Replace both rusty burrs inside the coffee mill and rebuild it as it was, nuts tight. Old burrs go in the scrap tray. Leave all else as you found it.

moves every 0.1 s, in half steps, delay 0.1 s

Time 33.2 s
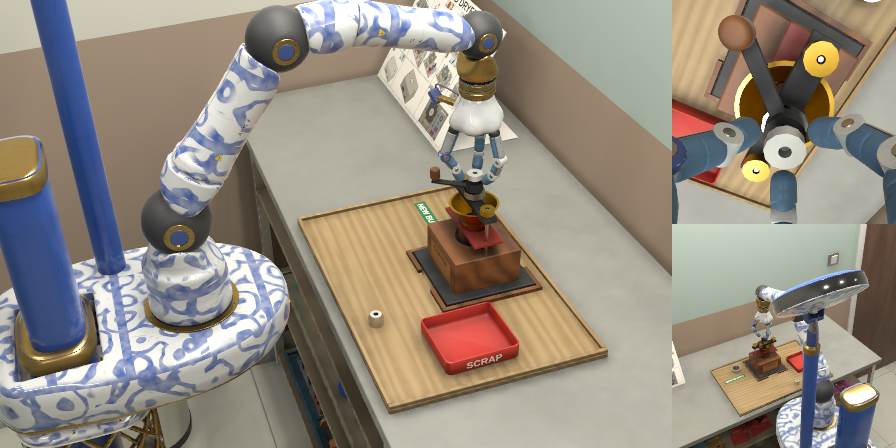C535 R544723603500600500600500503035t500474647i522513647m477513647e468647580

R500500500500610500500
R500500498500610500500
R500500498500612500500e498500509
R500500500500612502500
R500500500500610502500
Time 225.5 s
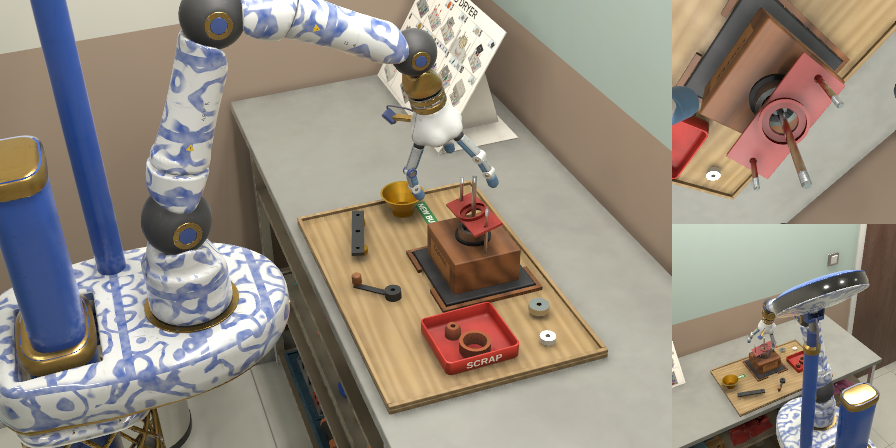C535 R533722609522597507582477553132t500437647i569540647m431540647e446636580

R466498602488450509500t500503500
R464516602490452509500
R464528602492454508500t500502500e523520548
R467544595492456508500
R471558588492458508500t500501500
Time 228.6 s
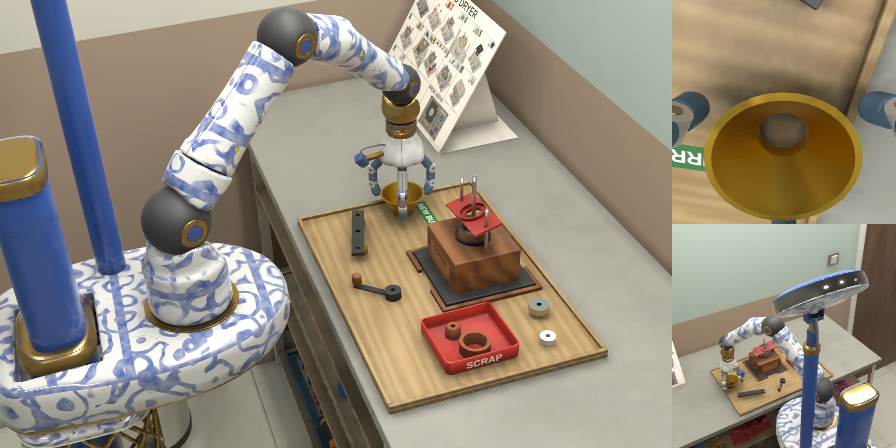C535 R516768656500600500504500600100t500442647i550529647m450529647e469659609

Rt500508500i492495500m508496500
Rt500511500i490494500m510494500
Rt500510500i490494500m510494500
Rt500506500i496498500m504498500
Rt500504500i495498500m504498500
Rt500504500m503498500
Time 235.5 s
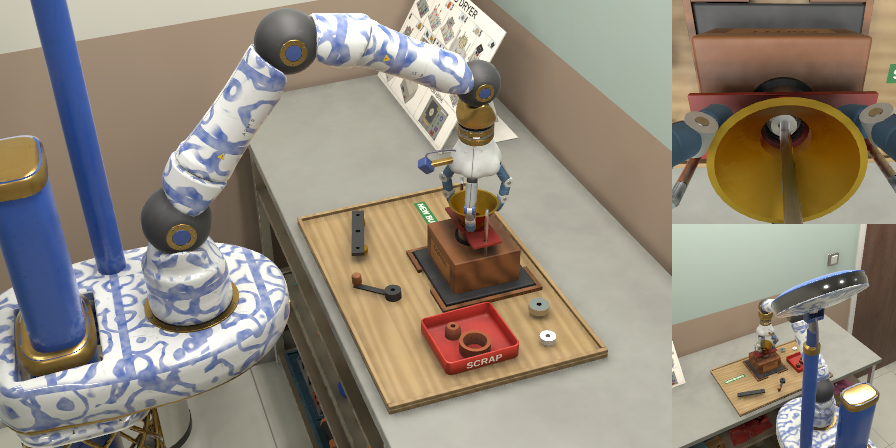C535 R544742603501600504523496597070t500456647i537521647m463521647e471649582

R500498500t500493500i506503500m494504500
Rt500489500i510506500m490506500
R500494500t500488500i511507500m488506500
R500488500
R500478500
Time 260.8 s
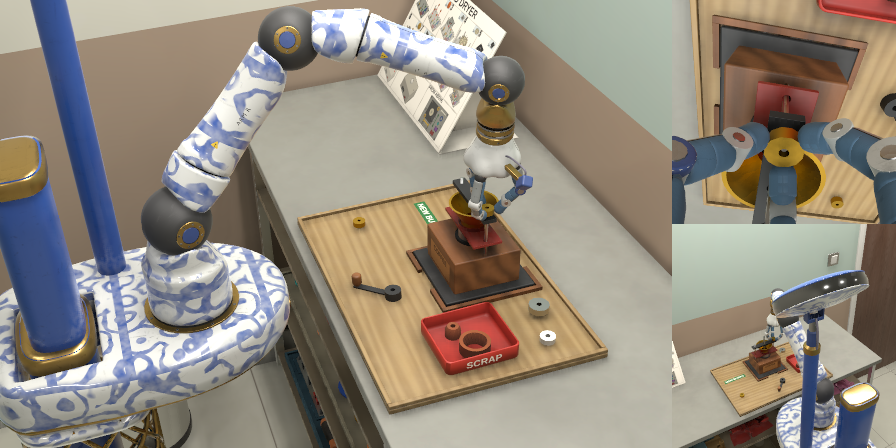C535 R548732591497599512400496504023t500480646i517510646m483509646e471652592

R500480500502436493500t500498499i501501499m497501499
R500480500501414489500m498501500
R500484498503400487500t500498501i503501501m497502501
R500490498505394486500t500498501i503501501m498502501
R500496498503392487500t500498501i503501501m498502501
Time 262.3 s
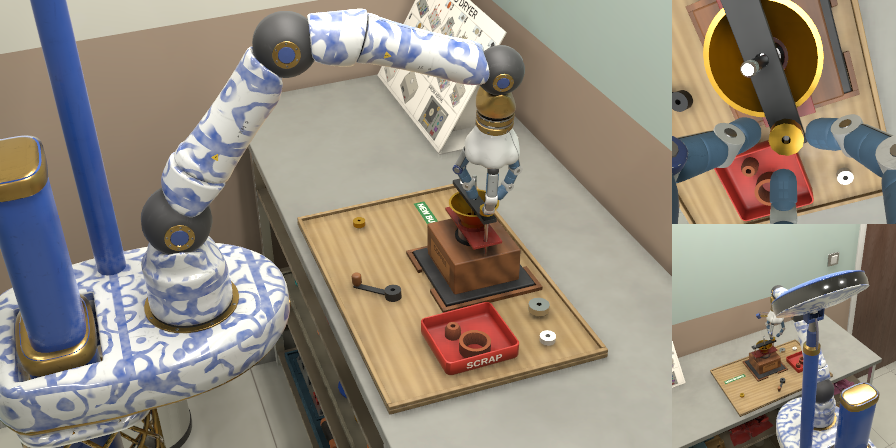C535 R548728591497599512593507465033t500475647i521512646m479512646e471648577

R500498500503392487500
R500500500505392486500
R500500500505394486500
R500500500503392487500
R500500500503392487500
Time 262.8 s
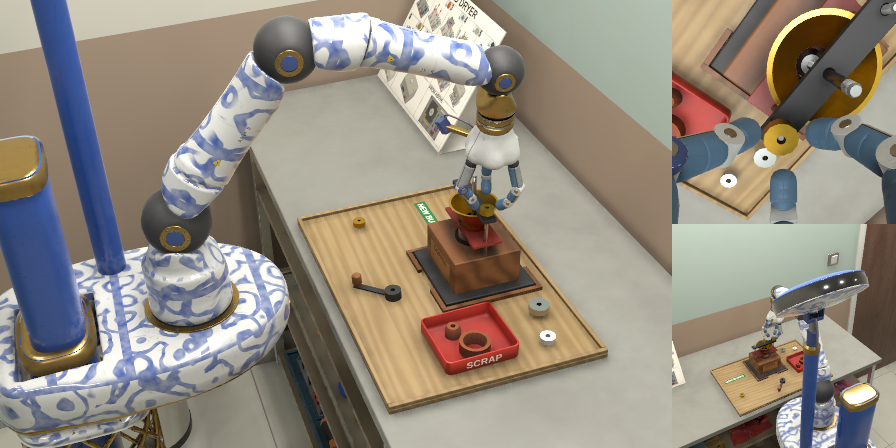C535 R548728591497599512579495561033t500475647i521512646m479512646e472648572

R500500500503392487500
R500498498505394486500
R500498500505394486500
R500500500503392487500e501500489
R498500500503392487500
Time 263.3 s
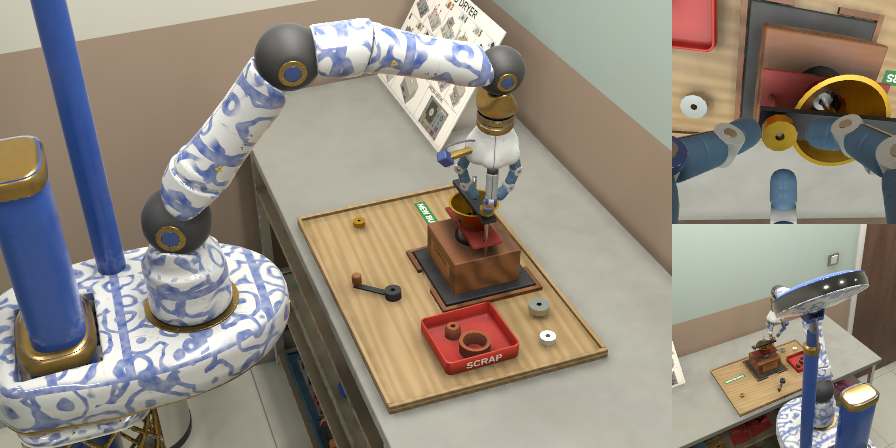C535 R548728591497599512488488598033t500475647i521512646m479512646e473649567

R498500500505392486500
R500500500505392486500
R500502500504392484500
R500506500502392485500
R500514498503398487500
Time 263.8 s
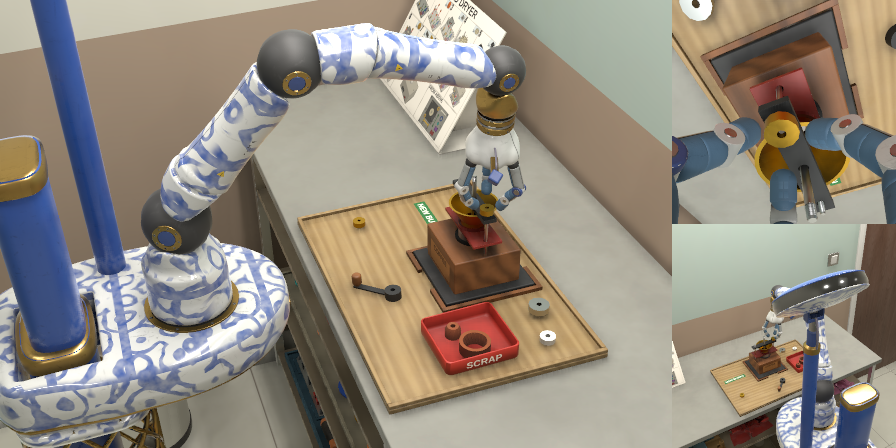C535 R548729591497599512408492539033t500475647i521512646m479512646e474650562

R500520500503408489500
R500520500504430491500e512516468
R500514500502454493500e514524451
R500506498501478498500e511518462
hold
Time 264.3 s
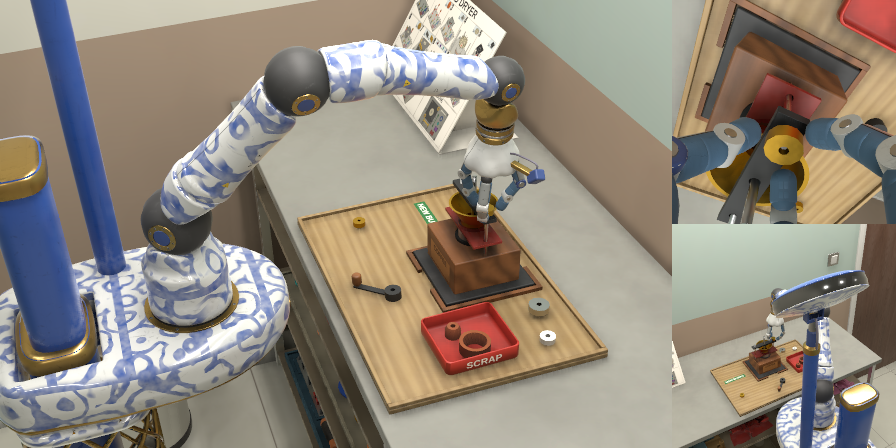C535 R548733591497599512404500473033t500475647i521512646m479512646e477654553

hold
hold
Rt500503500i499499501m502499500
R500500500t500505500i497498501m504498500
Rt500505500i496498500
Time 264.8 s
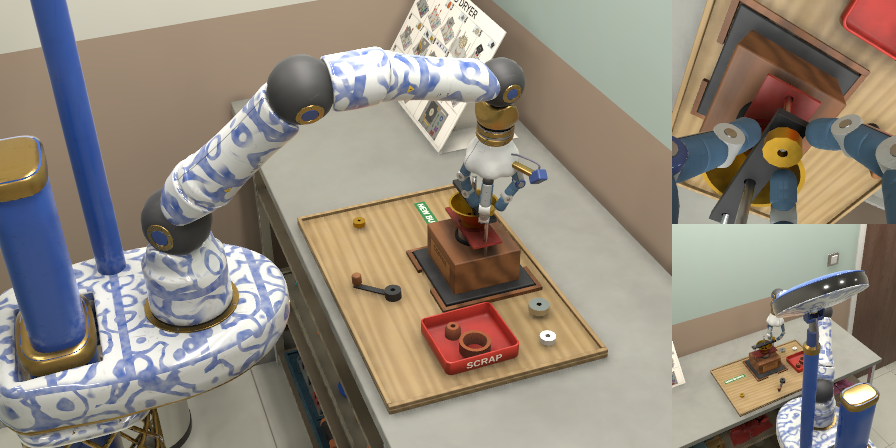C535 R548733591496599512404500473031t500476647i521512647m479512647e477654553

Rt500505500i495497500m504498500
Rt500505500i495497500m504498500
Rt500501500i495498500m504498500
Rt500500499i499500499m504498500
Rt500505498i495497498m503498499
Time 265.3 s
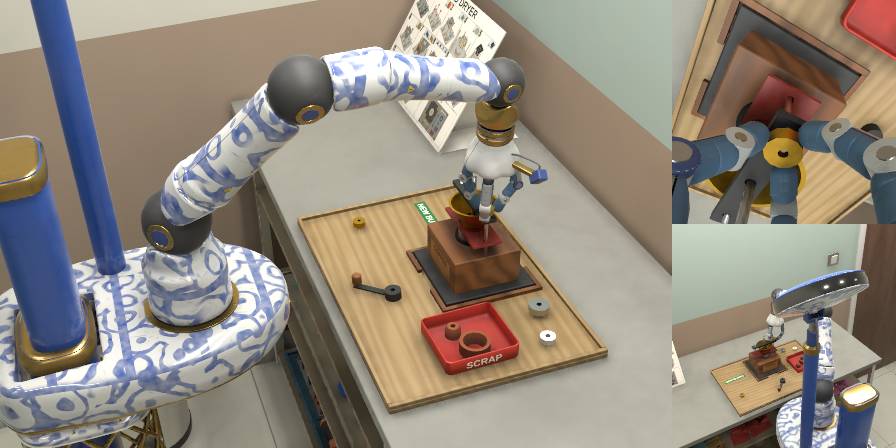C535 R548733591496599512404500473022t500480647i517509647m485509647e477654553

Rt500510496i491494495m508496496
Rt500513495i486492493m511494493
R500500500500504500500t500510496i489494494m509495495
R500500500499516502500
R498500500499534504500
R498500500498562507500i489494495
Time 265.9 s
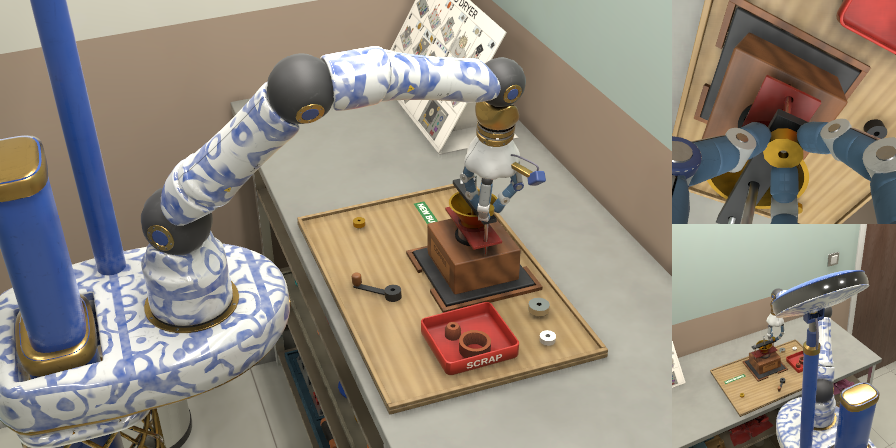C535 R548733591496599512401498486020t500482647i516509647m485509646e477654554

R498500500497588511500
R500500500497604513500t500510496i488493495m510493495
R498500500496610516500t500511495i487492493m511492493
R498500500496612516500t500512495i485491492m512491493
R498500500496612516500
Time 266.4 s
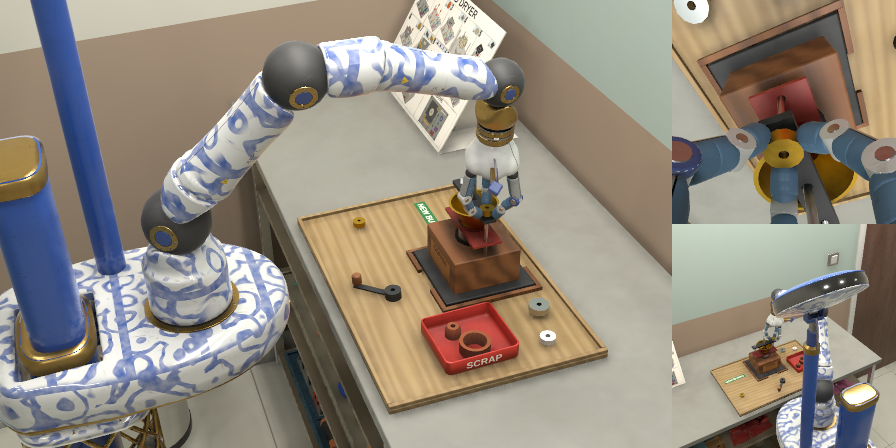C535 R548733591497599512432489573019t500482647i516509647m485509646e475651560

R498500500496612516500
R498500500498610515500
R498500500497610513500
R499500502496612516500
R499500502496612516500
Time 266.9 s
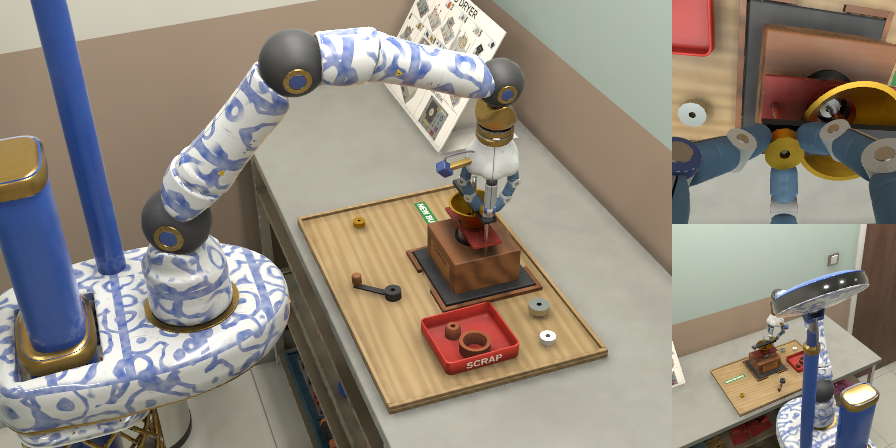C535 R548733591497599512532490594019t500483647i515509647m485509646e474650566

R498502500498610515500
R498500500498612515500
R499500502496612516500
R499500502496612516500
R499500502497610513500
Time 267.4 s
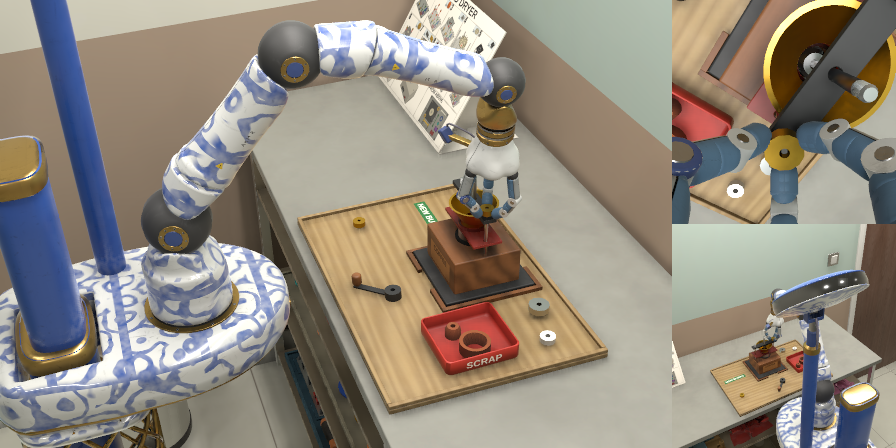C535 R548733590496599511598502518019t500483647i516509647m485509646e473649572

R499500502497610513500
R499500502497612513500
R499500502498612515500
R499500502498612515500
R499500502495612514500
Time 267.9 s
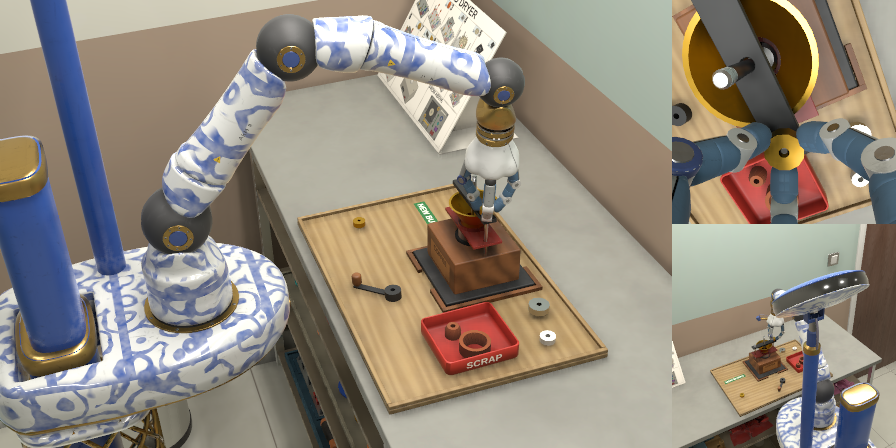C535 R548733590497599512562511423019t500482647i516508647m486509646e472649578

R499500502495610514500
R499500502498610515500
R499500502498612515500
R499500502497612513500
R499500502495612514500
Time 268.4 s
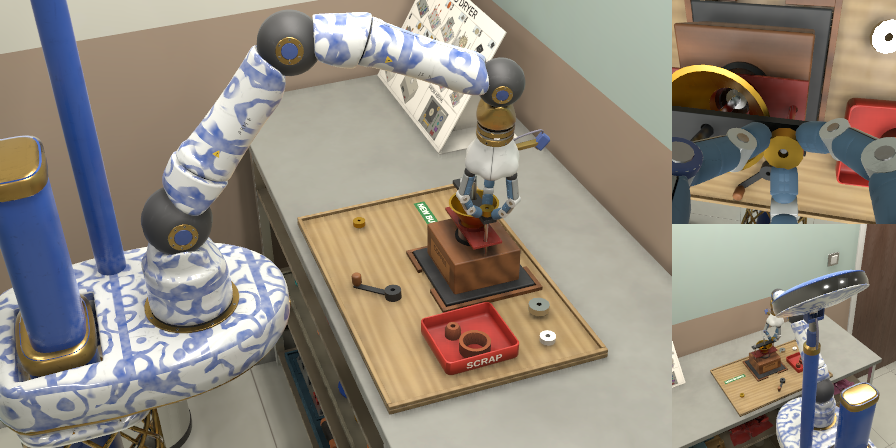C535 R548733590497599512462510408019t500482647i516508647m485509646e472650583

R499500502496612516500
R500500502497610513500
R499500502497606513500
R498502500497598513500
R500502500499574511500
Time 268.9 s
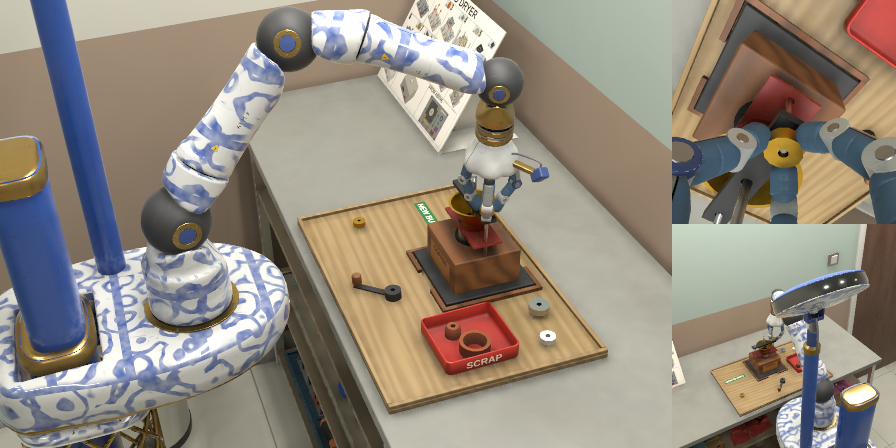C535 R548733590497599512401499485019t500482647i515508646m485509646e472651589

R498502500498548507500i485493493m512491493e501510527
R498500500499524502500
R499500502t500511495i487494494m511492494e500506515
Rt500512494i485493492m512491492e502504508
hold
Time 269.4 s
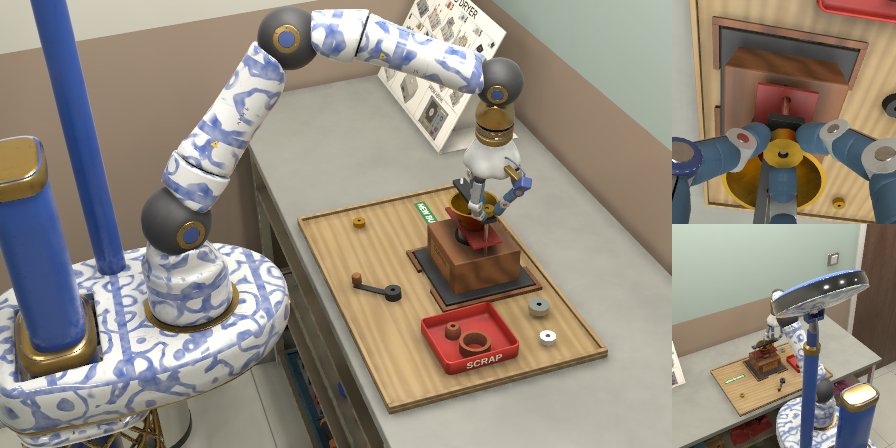C535 R548733591497599512400496508019t500482647i515509647m485508646e471653593

Rt500509496i489494495m510493495
Rt500503499i496498499m503498499
R500498500t500499500i501500500m500501500
R500496500500494500500t500499500i501501500m499501500
R500492500501484498500t500498500i502501500m498501500
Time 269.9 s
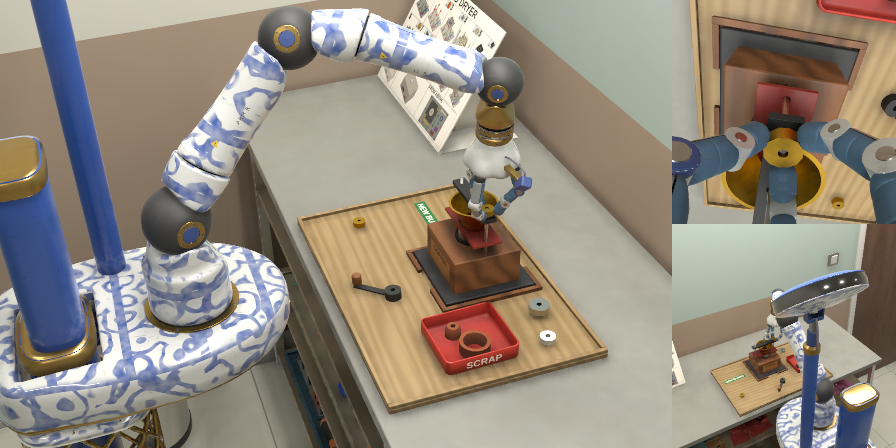C535 R548733591497599511400496506023t500480647i517509647m483509647e471653593

R500484500503462495500t500498500
R498480500502436493500t500495500i504502500m495503500
R500482500501414489500i504503500
R500486500503400487500
R500490498505394486500
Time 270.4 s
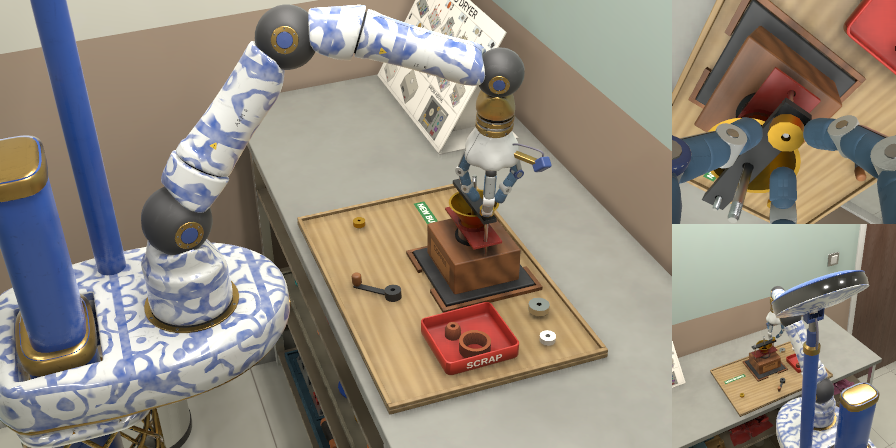C535 R548729591497599512417504444033t500475647i521512647m479512647e470650589

R500496500503392489500
R500500500503392487500
R500500500505392486500t500500499
R500500498505392486500i500500499
R500500500505394486500
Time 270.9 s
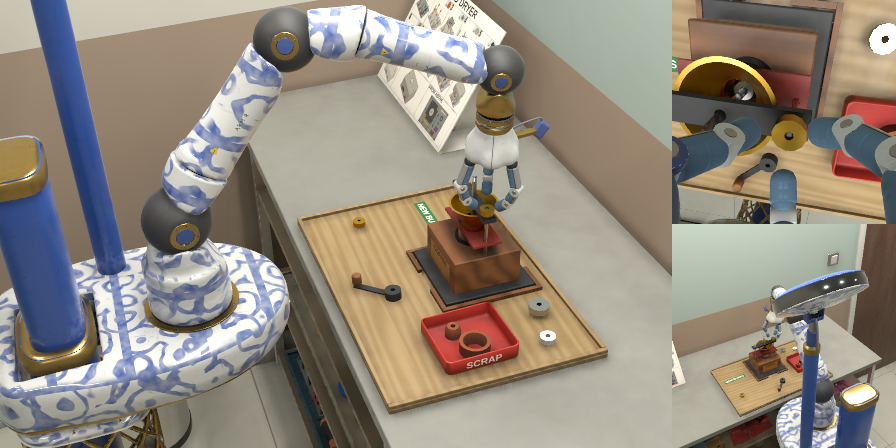C535 R548728591497599512506512401034t500475647i522513647m478512647e471649583

R500500500503394487500
R500500500503392487500
R500500500505392486500
R500500500505392486500
R500498500503392487500
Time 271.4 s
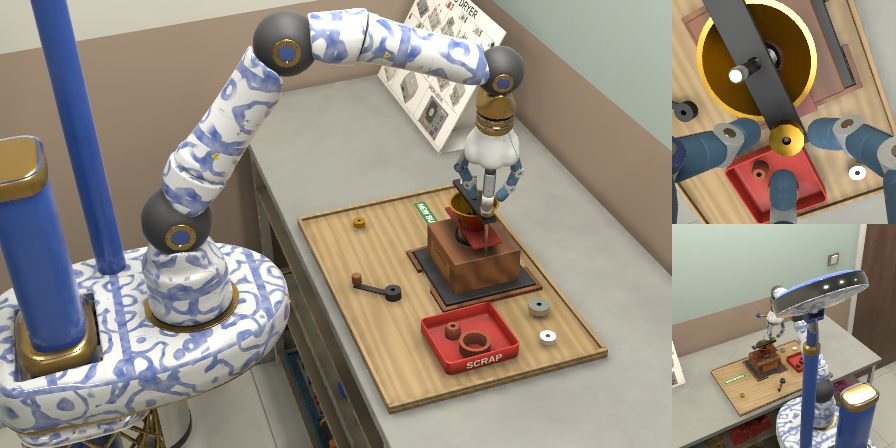C535 R548728591497599512589508455034t500475646i522513646m478512647e471648578

R500500500503392487500
R500500500505394486500
R500500500505394486500
R500500500503392487500
R500500500503392487500
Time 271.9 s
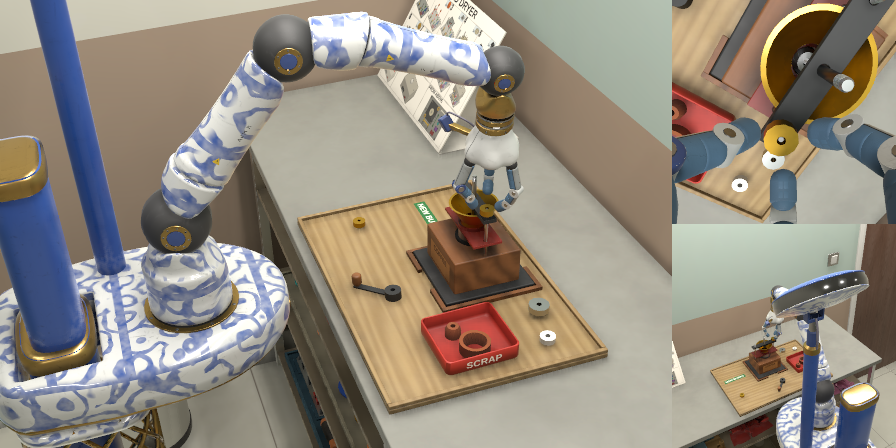C535 R548728591497599512585496553034t500475646i522513646m478512647e472648573

R500500500503392487500
R500500500503392487500
R500500500505394486500
R500500498505392486500
R500498498503392487500
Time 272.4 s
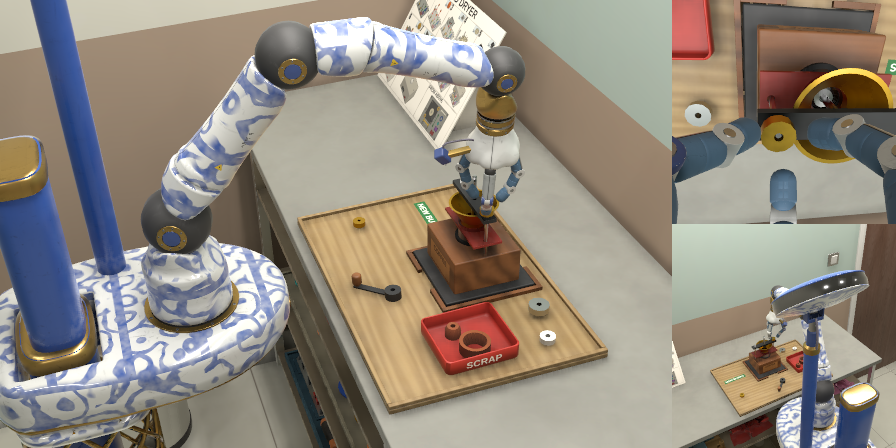C535 R548729591497599512497488599034t500475646i522513646m478512647e473649568

R500498500503394487500
R500500500505392486500
R500500500505392486500
R500502500505394486500
R500506500504394484500
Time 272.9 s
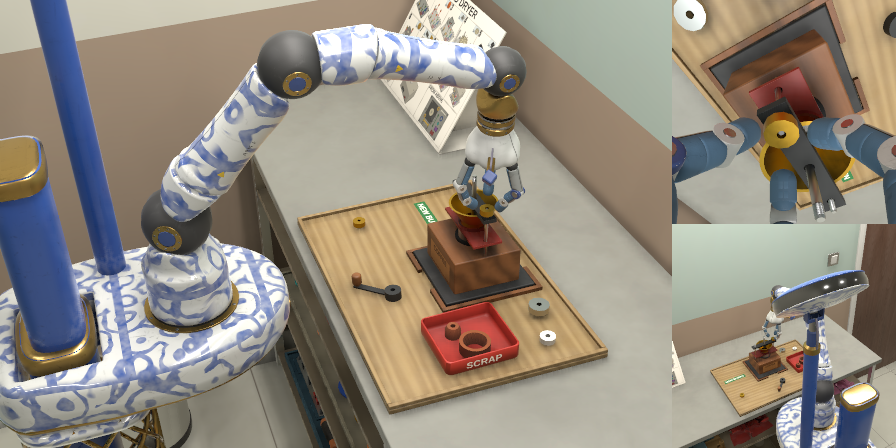C535 R548729591496599512413491548034t500475646i522513646m478512647e474650562

R500514500502398485500
R498520500503406489500
R498522500502430491500e511514472
R500516500502456493500e513520455
R500506498501478498500e511516464
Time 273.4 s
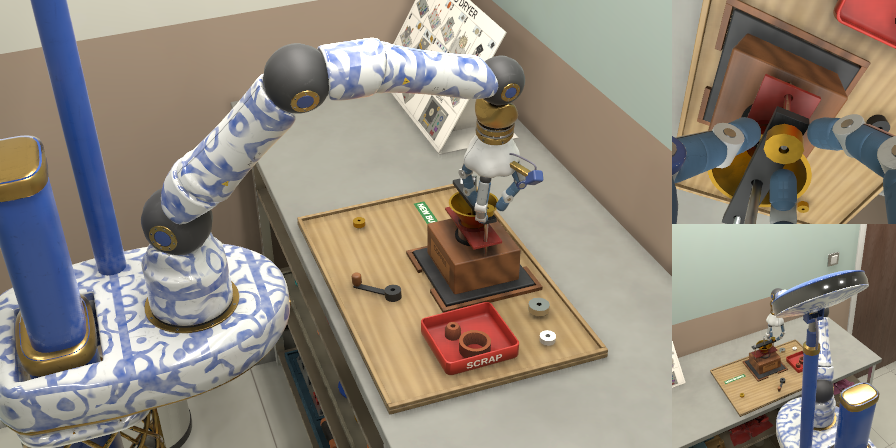C535 R548733591497599512403500476034t500475646i522513646m478512647e477653555

hold
hold
hold
Rt500502500i498499500m503499499
Rt500504500i497498500m505498499
Rt500504500i497498500m505498500
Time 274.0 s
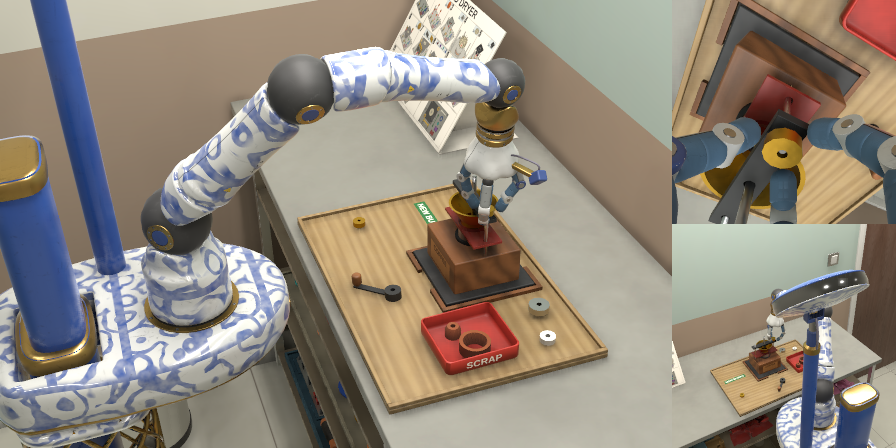C535 R548734591496599512404500473032t500476646i521512646m479512646e477654553

Rt500504500i496498500m504498500
Rt500504500i496498500m503498500
Rt500504500i496498500m504497500
Rt500499500i501500500m504498500
Rt500503499i497498499m503498499
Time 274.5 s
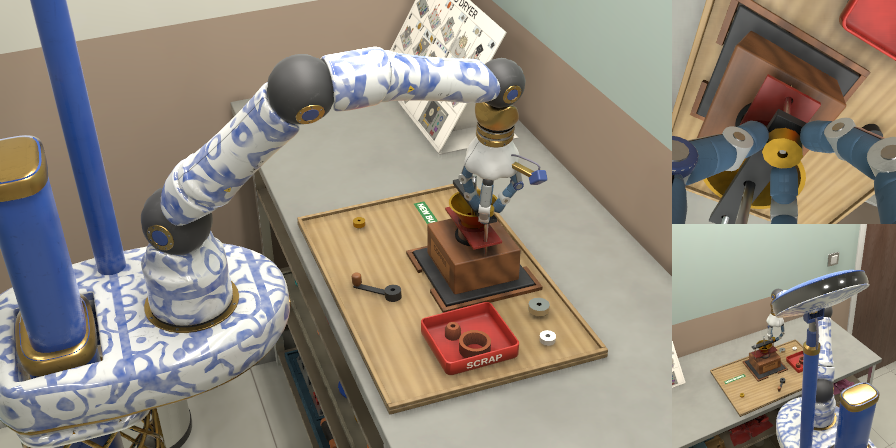C535 R548733591496599512404500473023t500480647i518510647m485509647e477654553

Rt500508496i490494495m509495495
Rt500511496i487493494m510494494
R500500500500502500500
R500500502500516502500t500509496
R500500502499534504500
R500500500498564507500
R500500500497590511500t500510496i487495494m511492494
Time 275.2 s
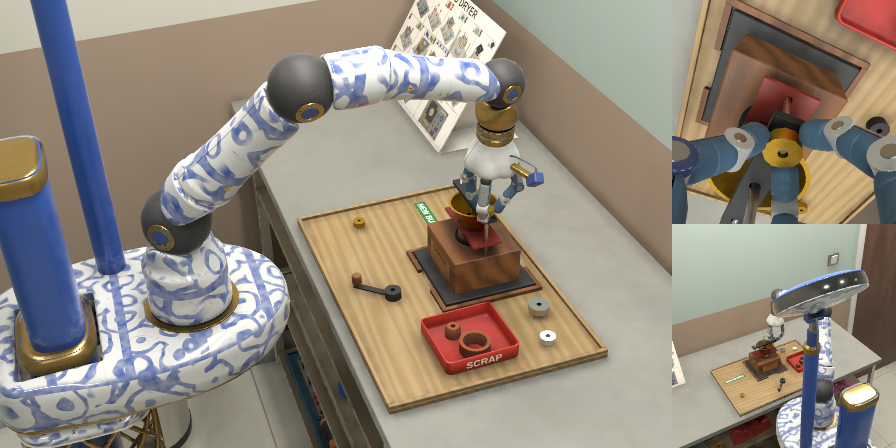C535 R548734591496599511400497492020t500482646i516508646m486509646e477653555

R498500500497602513500t500509496i488495494
R498498500497608513500t500510496i487494494m512492493
R498498500495612514500t500511495i485493492m514491491
R498500500496612516500t500512495m515490491
R498500500498612515500
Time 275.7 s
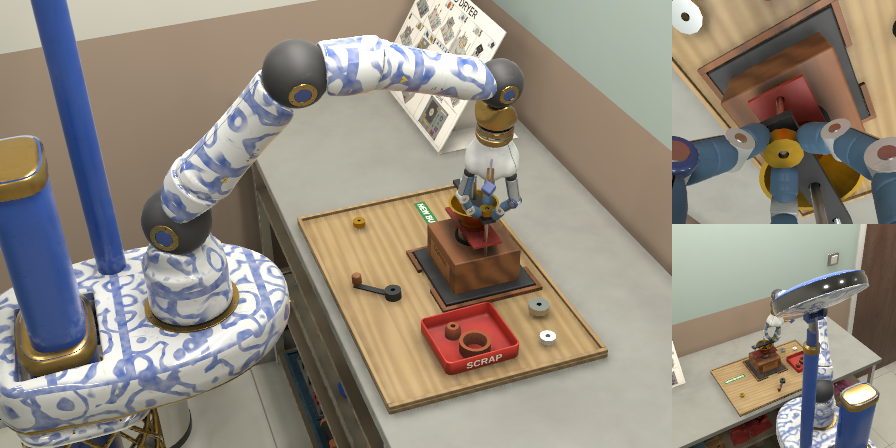C535 R548734591497599511440489580019t500482646i516509646m486509646e475651561

R498500500498612515500
R498500500496610516500
R498500500496610516500
R498500500498612515500
R498500500498610515500
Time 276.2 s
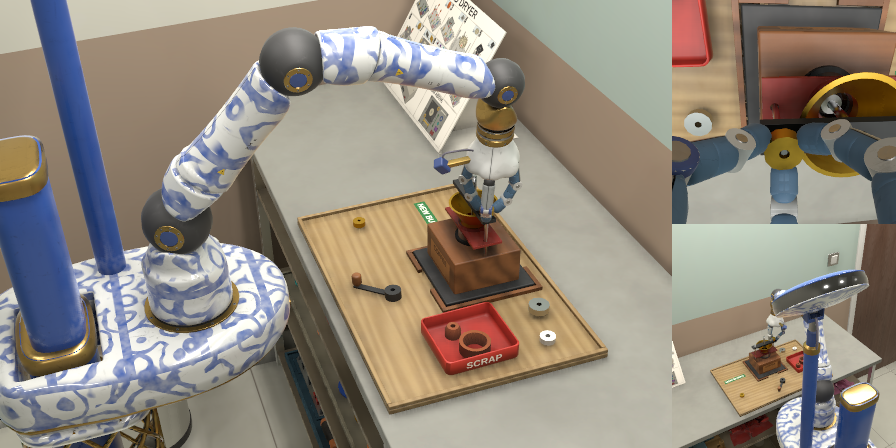C535 R548733591497599512542491590019t500482646i515509646m485509646e474649568

R498500500496610516500
R496500501496612516500
R496500501498612515500
R499500502497610513500
R499500502495612514500
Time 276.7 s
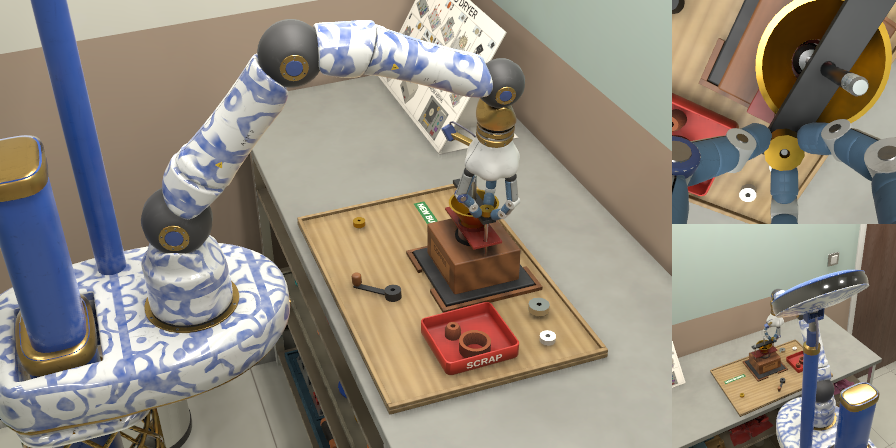C535 R548734590497599512600502507019t500482646i516509646m486509646e473649573

R499500502498612515500
R499500502498612515500
R499500502498610515500
R499500502497610513500
R499500502495612514500
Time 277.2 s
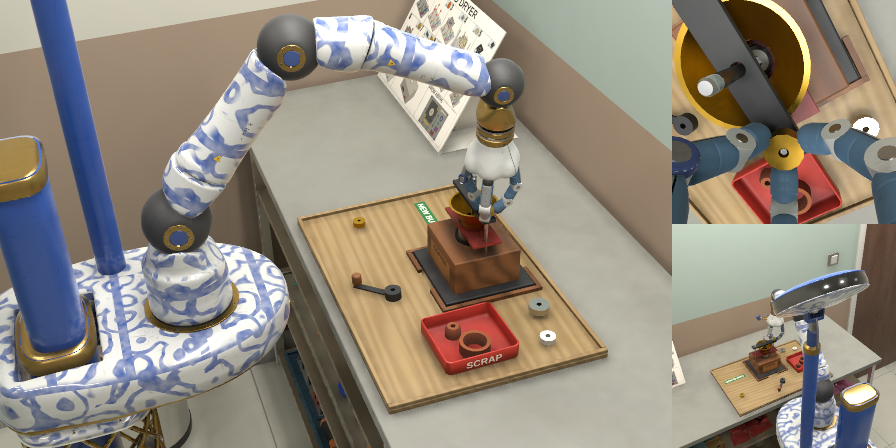C535 R548733590497599512554512417019t500482646i515509646m486508645e472649579

R499500502496612516500
R499500502498610515500
R499500502497610513500
R499500502495610514500
R499500502495612514500
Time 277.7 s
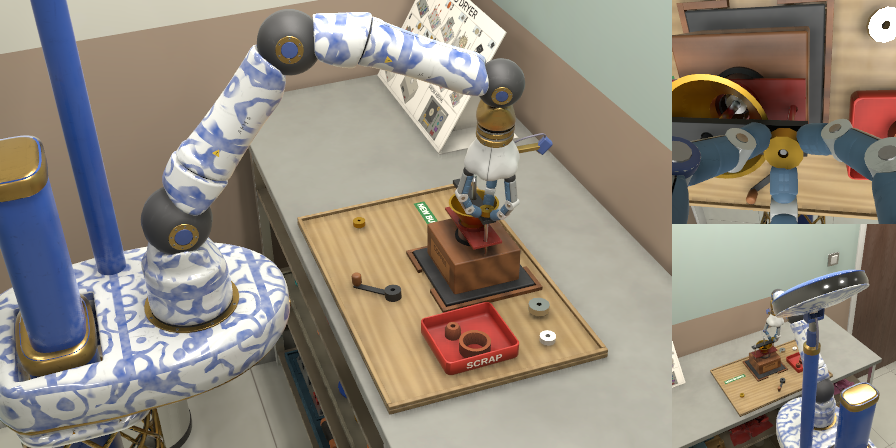C535 R548733590497599512452509413019t500482646i515509645m486508646e472650585

R500500500497610513500
R498500500497606513500
R498500500497598513500
R500500500499576511500
R500500500498548507500e500510525
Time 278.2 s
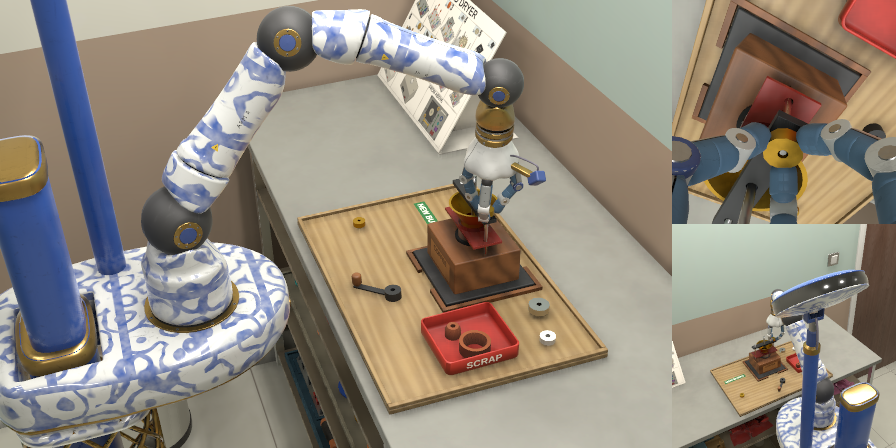C535 R548734591497599512400498491019t500482646i515509645m485508646e472651590

R498500500499524502500
Rt500508496i491497497m511493494e499504513
R500498500t500509496i490496496
Rt500510495i489495495m513492492
Rt500508496i491496496m510493494
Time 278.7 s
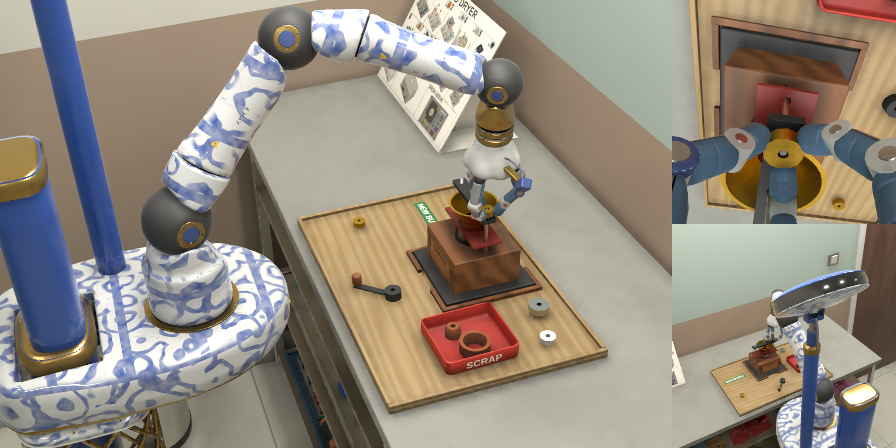C535 R548733591497599512400496507019t500482646i515509646m485508646e472653593

Rt500503499i497498499m504498498
R498498500t500499500i501500500m499500500
R498496500t500498500i501501500m499500500
R500496500t500498500i501501500m498501500
R500492500500498500500t500498500i502502500m498501500
R498484500500492500500t500495500i505503500m494504500
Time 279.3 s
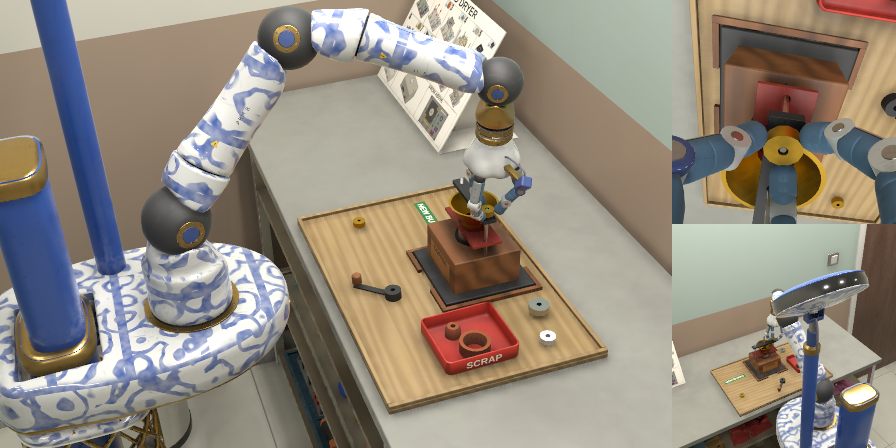C535 R548732591497599512400496507025t500479647i517510646m483509647e471652593

R495470503501472496500t500493500i507504500m493504500
R490462509500450494500i505503500m494504500
R479458522502424491500
R467460533501406487500i502500500
R454466545501398487500
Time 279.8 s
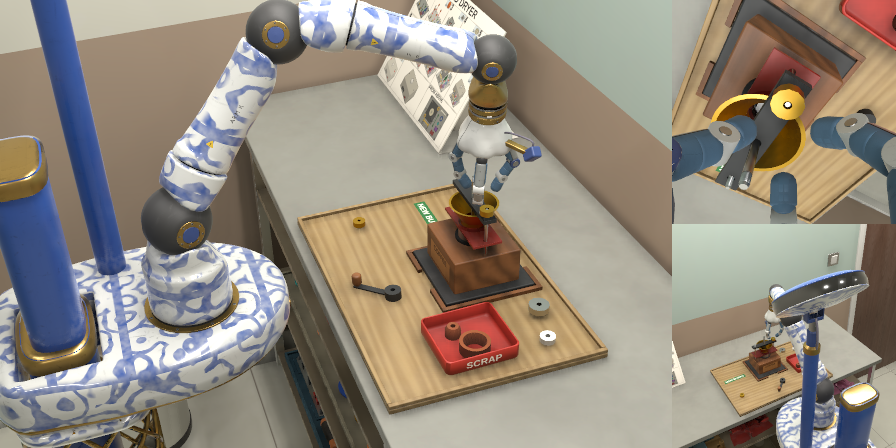C535 R543723595498599511412503453039t500472647i523514646m476514647e465647590

R442474556501396487500
R434484566501396489500
R427494570501398489500
R426504573501402489500
R426512573501404489500
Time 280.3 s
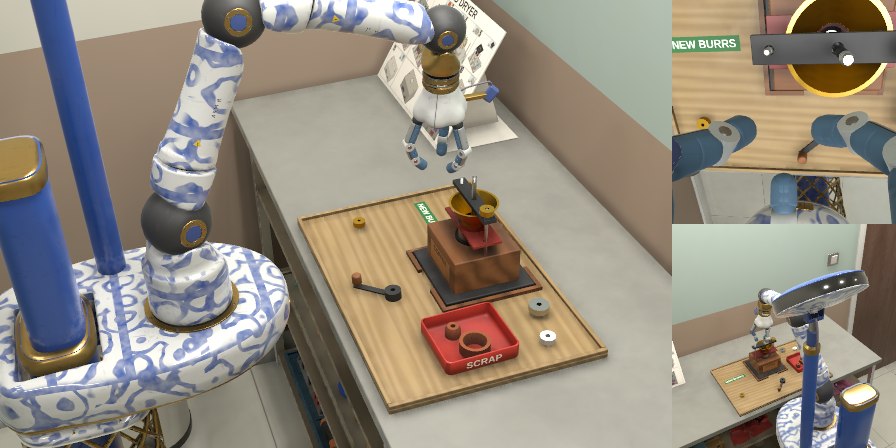C535 R525720613499600510491510401040t500472647i524514646m476514647e450639586

R428524572500408492500
R429534570500410492500
R433544569502410491500
R435552562500412492500
R440564557500412492500
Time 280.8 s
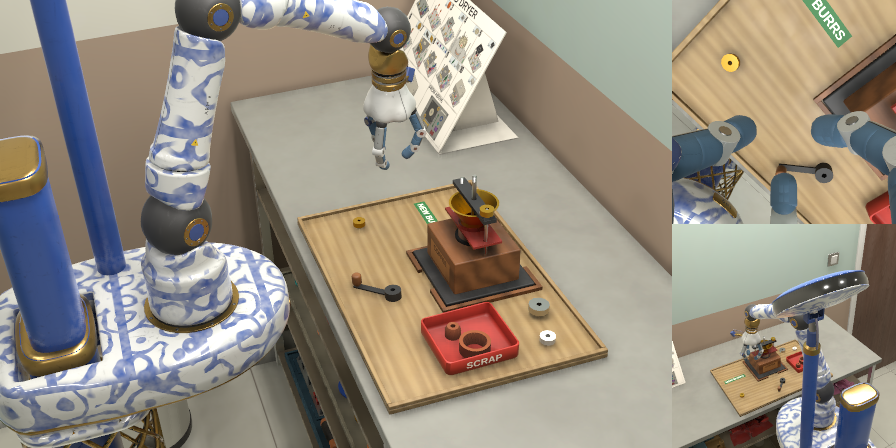C535 R506730632500600509571506430040t500472647i524514646m476514647e443637587

R447574553500412492500
R458582544500414492500
R465588534500418494500
R475590523500424494500
R485586514500434494500
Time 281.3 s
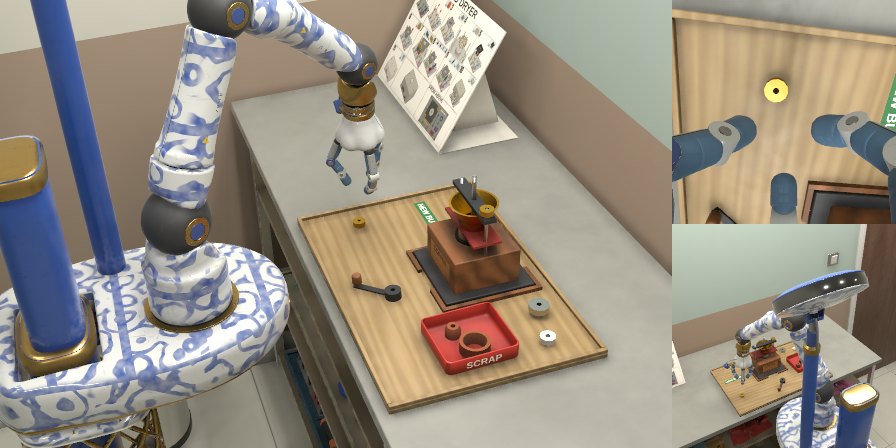C535 R495754643500600507600500503040t500472647i524514646m476514647e448641595

R492566508501452496500
R495542503501470498500
R498518500501486498500
hold
hold
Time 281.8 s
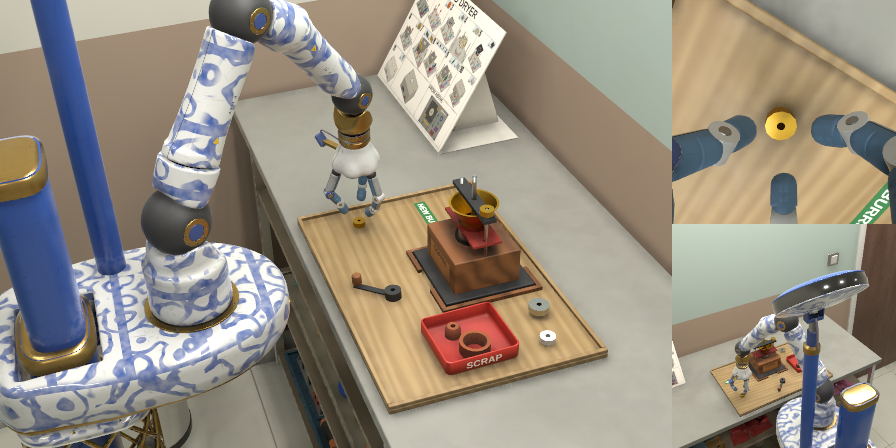C535 R494764644501600508596497529040t500472647i524514646m476514647e453644598

hold
R500510500
R500522500
R500532500
R500538498
R500532498
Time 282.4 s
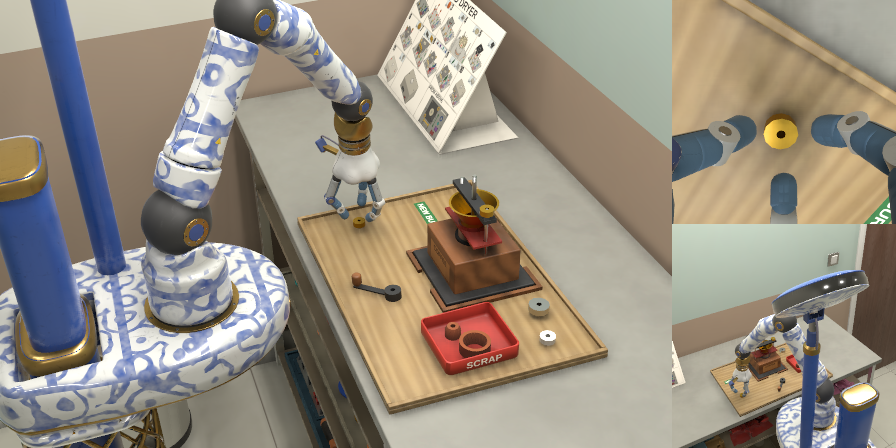C535 R494769644501600508596497528040t500472647i524514646m476514647e456647601

R500520500
R500508500
R500502500
hold
hold
Rt500505500i496498500m505497500
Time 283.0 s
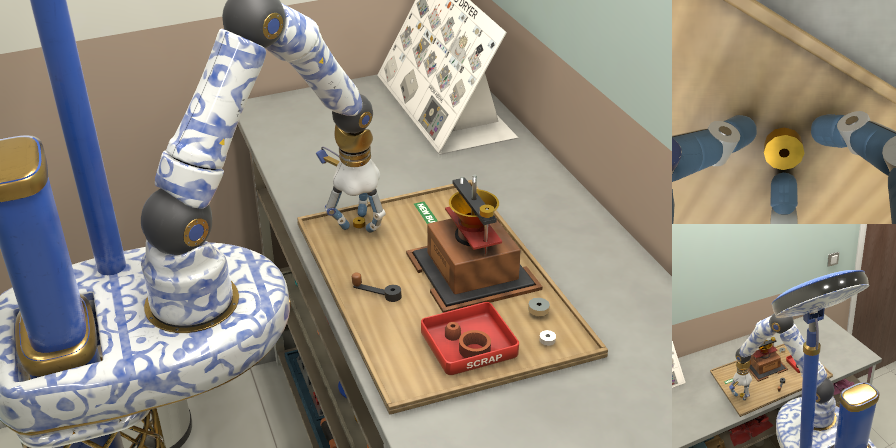C535 R494773644501600508596497528040t500472647i524514646m476514647e458648602

Rt500511500i491495500m510494500
Rt500511500i490495501
Rt500502499i497499499m503498498
Rt500505498i493496497m507496497
Rt500509496i489494494m512493494
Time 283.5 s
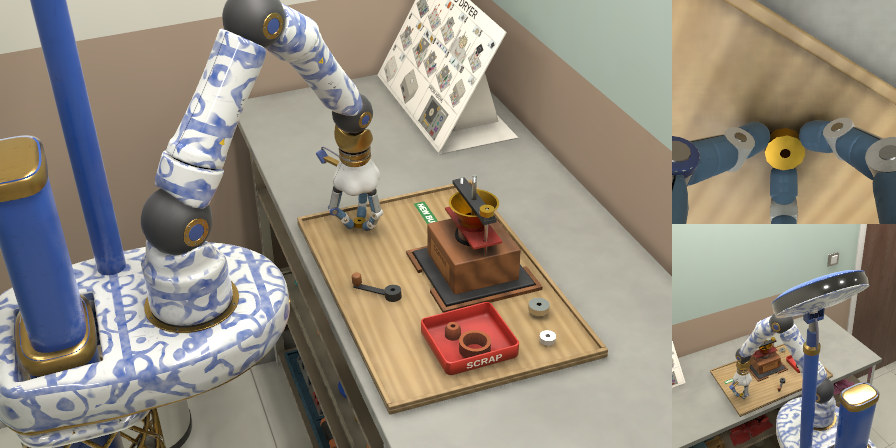C535 R494773644501600508596497528023t500481646i517510646m483509646e458648602

R500496500500498500500m511494495
R500488500500494500500t500506497i493496496m508496496
R501474498500480498500
R507460496497458497500i493496497
R515448492497434495500
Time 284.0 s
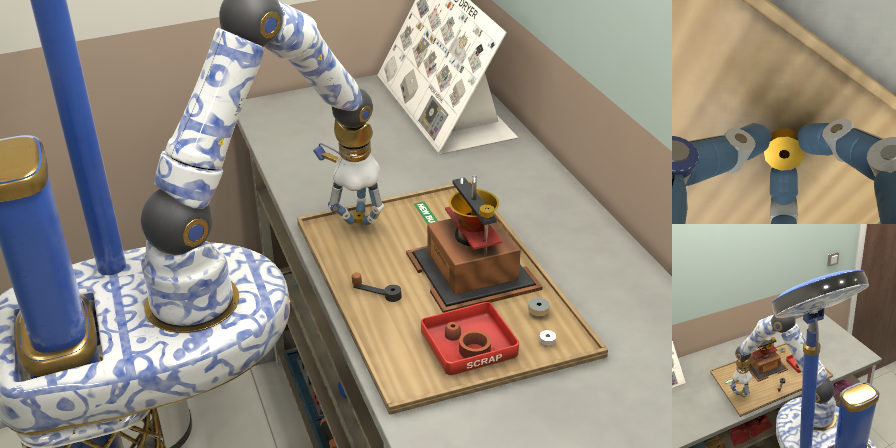C535 R494768644501600507589496544020t500482646i516509645m485509646e456646599

R524442488497414495500t500507497i492495496m509495495
R534438481495402495500t500508497i490494495m511494495
R545436474494398493500t500509496i489493494m512493494
R552436470495396495500
R559434466493396496500
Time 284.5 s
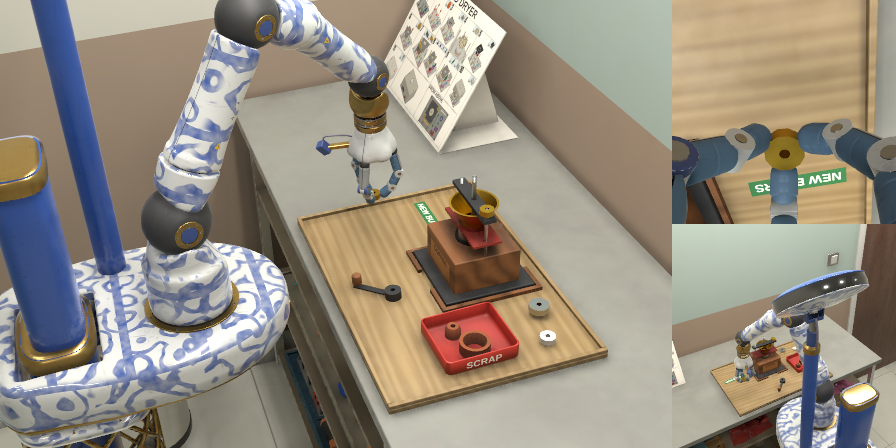C535 R505751638501600503519496598019t500482646i516509645m485509645e457642588

R565438463493398498500e512500476
R569440462495396497500
R569444462495396497500
R568448460494396500500
R567452462494396500500
